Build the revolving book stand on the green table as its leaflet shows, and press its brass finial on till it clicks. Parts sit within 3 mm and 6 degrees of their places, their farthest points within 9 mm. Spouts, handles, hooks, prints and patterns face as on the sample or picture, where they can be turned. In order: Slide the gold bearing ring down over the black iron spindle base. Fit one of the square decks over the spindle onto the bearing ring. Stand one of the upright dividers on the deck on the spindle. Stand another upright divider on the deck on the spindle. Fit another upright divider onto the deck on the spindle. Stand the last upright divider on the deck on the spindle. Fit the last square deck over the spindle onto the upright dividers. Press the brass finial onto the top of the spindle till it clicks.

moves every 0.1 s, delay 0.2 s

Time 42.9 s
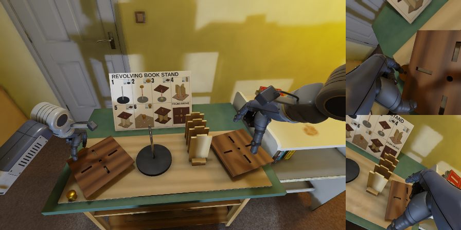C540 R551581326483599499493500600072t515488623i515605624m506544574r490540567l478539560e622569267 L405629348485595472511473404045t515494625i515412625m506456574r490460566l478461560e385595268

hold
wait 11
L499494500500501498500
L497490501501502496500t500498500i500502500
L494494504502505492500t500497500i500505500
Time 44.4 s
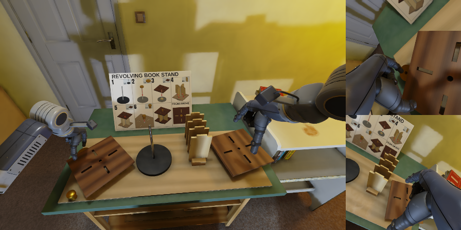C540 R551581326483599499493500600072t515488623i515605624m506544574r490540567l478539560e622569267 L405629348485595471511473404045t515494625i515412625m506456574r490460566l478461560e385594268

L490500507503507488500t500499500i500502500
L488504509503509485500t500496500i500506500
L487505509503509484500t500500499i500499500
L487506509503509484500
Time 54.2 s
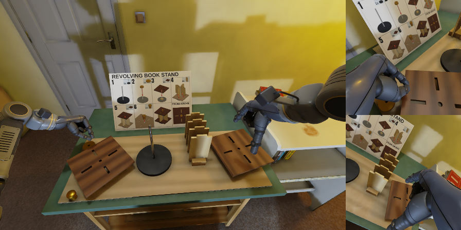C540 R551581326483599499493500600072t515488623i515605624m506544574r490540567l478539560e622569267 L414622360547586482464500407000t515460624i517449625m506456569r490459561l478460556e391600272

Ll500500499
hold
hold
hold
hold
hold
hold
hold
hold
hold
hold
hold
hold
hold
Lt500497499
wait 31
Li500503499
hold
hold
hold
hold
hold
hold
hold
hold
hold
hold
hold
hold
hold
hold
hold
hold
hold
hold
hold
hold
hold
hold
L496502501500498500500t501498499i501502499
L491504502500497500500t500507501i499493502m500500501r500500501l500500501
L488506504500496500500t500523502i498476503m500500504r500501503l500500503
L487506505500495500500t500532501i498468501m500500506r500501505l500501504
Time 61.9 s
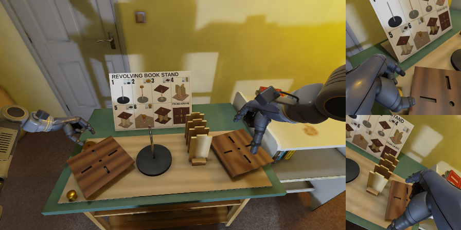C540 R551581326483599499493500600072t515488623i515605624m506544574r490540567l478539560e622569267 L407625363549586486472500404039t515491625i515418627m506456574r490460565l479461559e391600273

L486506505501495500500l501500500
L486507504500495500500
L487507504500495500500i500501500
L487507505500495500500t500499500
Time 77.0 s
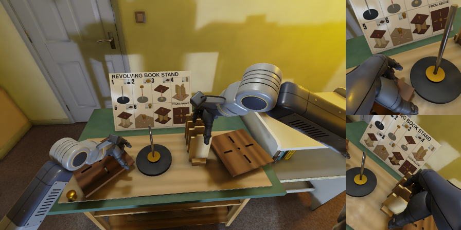C540 R519588338489599497472499596058t515496625i515594626m506544573r490540566l479539559e607563294 L453629340542591505517498401061t515505625i515402626m506456574r490460566l478461560e399619254

R447509513502490498500i500492501m500500497r500500497e457498529 L453490477497482507500e493497481
R447512513502490498500t500490498i500510498m500500503r500500502l500500502e456500525 L453491477497482507500e493496481
R449515513501489498500r500500502l500500502e457504521 L453495477497482506500e495498480
R450518513501490498500t500489498e457507517 L454498476497482506500e498499478
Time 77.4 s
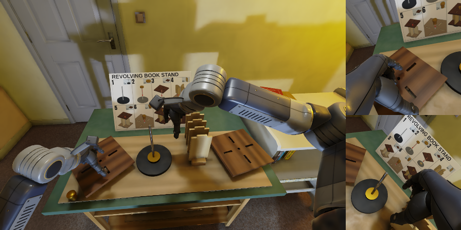C540 R496592344493600498457499590042t515508626i515585628m506544570r490540562l479539556e589561309 L432625331531594511543497410062t515505625i515401626m506456574r490460566l478461560e396619244

R452522514502491499500i500504499r500500502l500500502e458509514 L457504475498483507500e503502475
R454525515502491499500e460511511 L461509477498485506500
R457528516501492499500 L476514485498490504500
R459530517501492499500 L491516493499495502500
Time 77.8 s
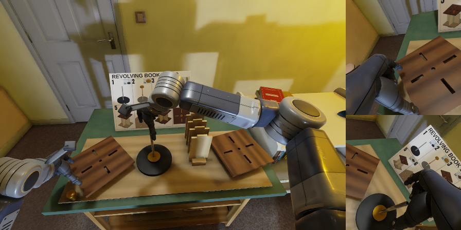C540 R474601351496600498444499583061t515495624i515598625m506544574r490540565l479539559e571562317 L412625321518597515565499424062t515505625i515401626m506456574r490460566l478461560e396619234

R461532517501493499500 L499511498
R463534517502494499500e459516499
R465536516502494500500e462516496
R470537514501495500500e464516494
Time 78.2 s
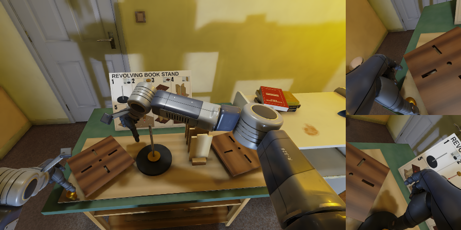C540 R456614358499600499435501576061t515495624i515598625m506544574r490540566l479539560e552568319 L407630318515598515570500429062t515505625i515401626m506456574r490460566l478461560e400622227

R482531508501497500500e476513495
R493522503
R500511501
hold
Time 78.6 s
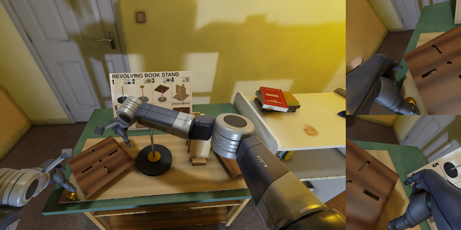C540 R445629363501600500430500571061t515495624i515598625m506544574r490540566l479539560e538574317 L408631318515598515570500429062t515505625i515401626m506456574r490460566l478461560e401622227

hold
hold
hold
hold
R502500499
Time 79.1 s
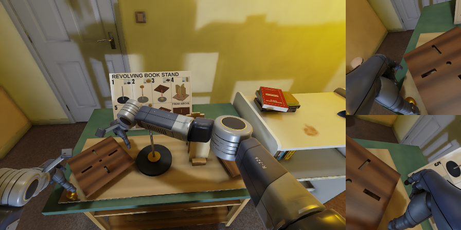C540 R444630363500600501430500571061t515495624i515598625m506544574r490540566l479539560e537576317 L408630318515598515570500429062t515505625i515401626m506456574r490460566l478461560e401622227

R503500499
hold
hold
hold
R500504498 L502504500
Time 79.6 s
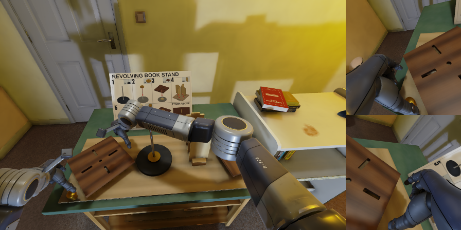C540 R445631363500600500430500571061t515495624i515598625m506544574r490540566l479539560e538576317 L408630318515598515570500429062t515505625i515401626m506456574r490460566l478461560e400622227

R500509498 L503510501
R500514497 L503515501
R499516497 L504516501
R499515497 L504515501
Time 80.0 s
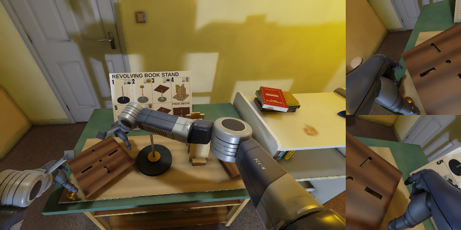C540 R445633363500600500430500571061t515495624i515598625m506544574r490540566l479539560e537577317 L408634319515598515570500429062t515505625i515401626m506456574r490460566l478461560e402623226

R499511497 L503511501
R498506496 L503505502
R497502495 L505501502
R497499496 L505500503
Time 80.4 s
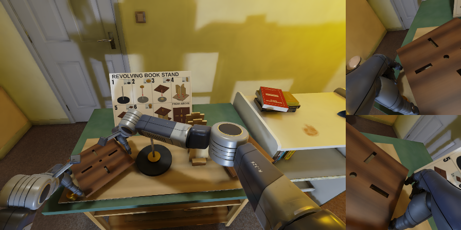C540 R444640362500600500430500571061t515495624i515598625m506544574r490540566l479539560e536581316 L409639320515598515570500429062t515505625i515401626m506456574r490460566l478461560e406626224

R497499495 L505500503t500499500l500500499
Lm500500499r500500499
hold
hold
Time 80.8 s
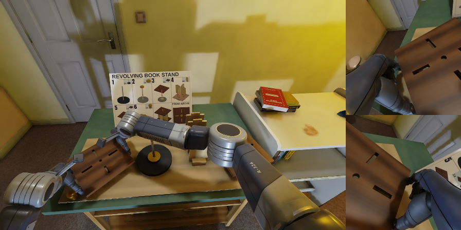C540 R443640362500600501430500572061t513496624i514599625m506544574r490540566l479539560e535581316 L410640321515598515571500429062t513505624i513401626m506456574r490460566l478461559e406626226

R499491496t504499501i502500501 L503492501m500500499
R499483495i503500501 L504483501e487493511
R503472495500501500500t505499500 L504473501500503500500
R507465493499504500500t504500500e508480505 L505466502500506500500
R515463491500509501500t502500500i501498500r500500499l500500499 L508464505501510500500
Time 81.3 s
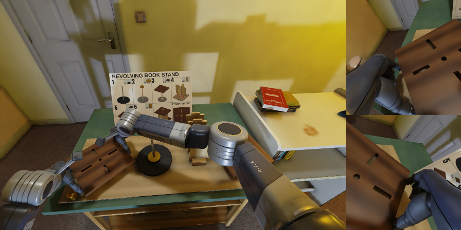C540 R443637361500600501430500572063t512494625i514600625m506544574r490540566l479539560e536580316 L410637321515598514571500429061t512505624i513401626m507456573r490460565l478461559e404625227

R521465488500512501500m500500499 L510465508501513500500
R524466487500514500500 L512466510501515500500
R525467488499514500500t503501500i501499500r500500499l501500499 L512467512501516500500e478476523
R524468488499514500500 L513468513500516500500e479474524
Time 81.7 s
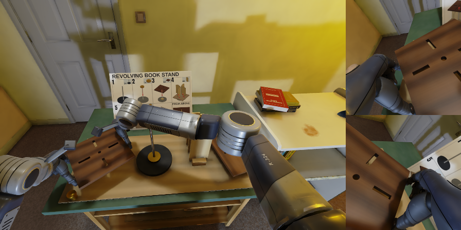C540 R449623359500600501440500580062t512494624i514598625m506544574r490540566l478539559e543572318 L412623323516598512562500421061t512505624i513401626m507456573r490460565l478461559e395618236

R524468488500514500500 L514468513500516500500e483475526
R524468489500515500500 L515469514501516499500e487476526
R524469489500515500500t503501501 L516469515501516499500
R523471489500514500500t503501500e510480499 L517470516501516500500
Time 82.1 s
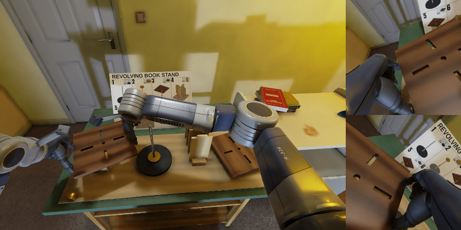C540 R460610355500600500458500591061t512495624i514598625m506544573r490540565l479539558e550565319 L416610328518598508543499410061t512505624i513401626m507456573r490460565l478461559e387608246

R523473489500514500500 L518472516501516500500
R523474490499515500500 L520474517501516500500
R523475490499515500500 L521475517501516500500
R523478490500514500500 L522478518501516499500
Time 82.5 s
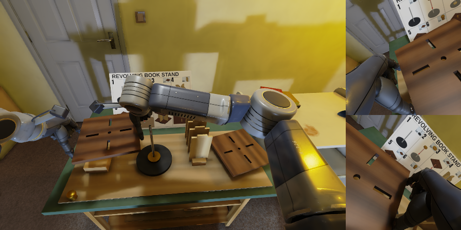C540 R471599351500600501479499598060t512496624i514598625m506544573r490540565l479539558e555557319 L422598335520598504522500402061t512505624i513401626m507456573r490460565l478461559e383598257

R523481491500514500500 L524481518500516499500
R522484491500515500500 L525484518500516500500
R522487491500515500500e505490498 L527487518501516500500
R523491491500515500500e508484496 L528491517501516499500
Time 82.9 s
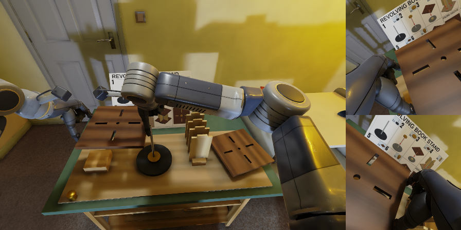C540 R481590348500600500502500600060t512496624i514598625m506544573r490540565l479539558e558553318 L429590343521598499500499400061t512505624i513401626m507456573r490460565l478461559e383590268

R523495491500514500500l500500501e509481495 L530494517501516499500
R523499491500514500500e510481494 L532498517501516500500
R523503491500515500500r500500501e510483494 L533503517501517500500
R523508491500515500500i502500501e509491496 L534508516501516499500
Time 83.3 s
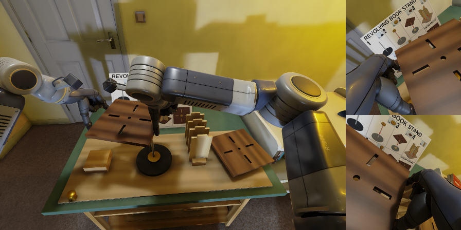C540 R491587345500600500524500597060t511496624i514597625m506544573r490540565l479539558e562547316 L439587351520598495478499402061t512505624i513401625m507456573r490460565l478461559e388586278

R522511492500514500500e509493496 L534511514501515499500
R515513494500510500500e506494497 L526513509501511500500
R507513497500505501500e503496498 L516513504501507500500
R501508498 L508507500
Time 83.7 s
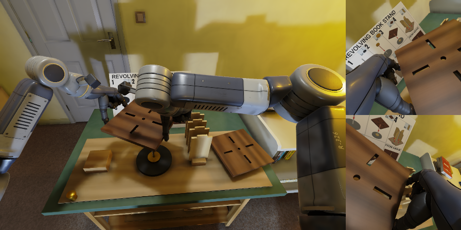C540 R501591341501600500544500590060t511496624i513598625m506544573r490540565l479539559e567542314 L452591358519598491457499410061t512505624i513401625m507456573r490460565l478461559e394585287

R499502498500500500500
R499498499
L504498497500501499500
hold
